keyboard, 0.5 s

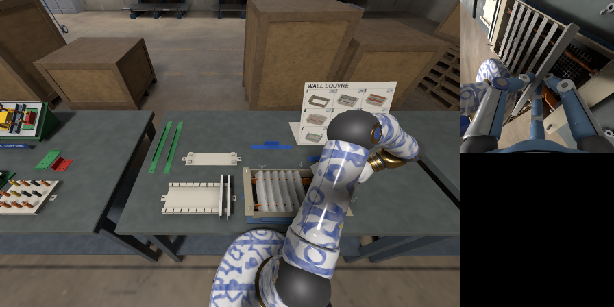R 368 574 362, -71 71 0, 71 71 0, 0, tips 0 -12 146, 5 3 146, -6 3 146. Base. Head 0 49. Camera 1547, 0 75 66, 100 0 0

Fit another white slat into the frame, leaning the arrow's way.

> a6 f18 w1
